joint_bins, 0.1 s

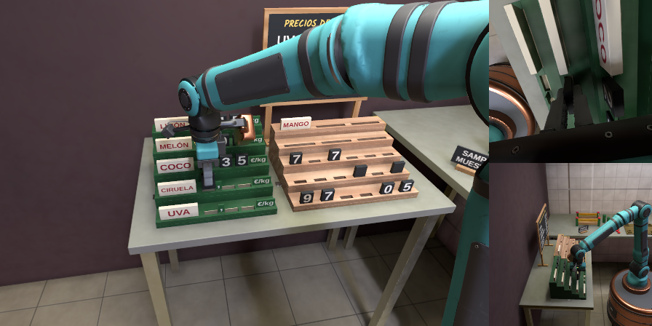R joints -55 6 109 0 64 120, 418 519 45, 0 0 -100, 91 42 0, 10. Camera -169 280 526, 80 20 -57, 25 -97 2

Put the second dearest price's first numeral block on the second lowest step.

128 128 128 128 127 128 0
